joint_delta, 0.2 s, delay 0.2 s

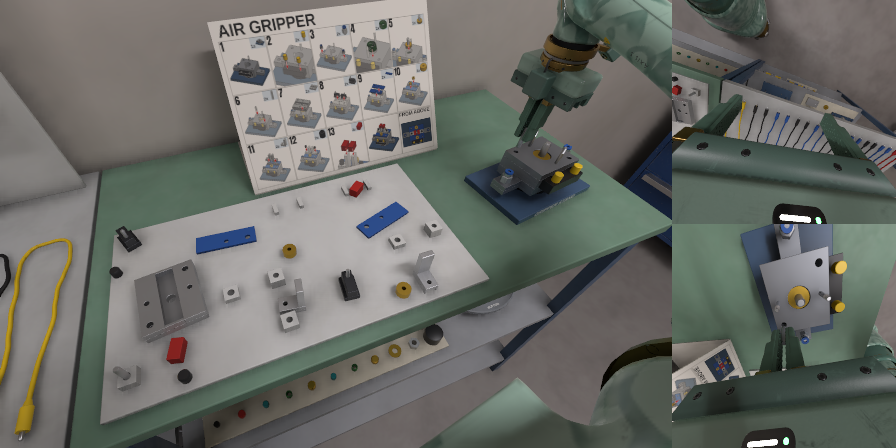R joints 60 76 -34 79 126 -130 -46, 446 -582 981, 2 1 -100, -100 0 -1, 7. L joints 37 146 -23 131 162 -86 32, 268 411 1123, 0 0 -100, 0 100 0, 110. Torso joints 285. Base. Head -29 49. Camera 156 -37 1317, 58 -32 -75, -48 -88 0

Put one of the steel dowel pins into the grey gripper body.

R475499505500478534478493 B500500500
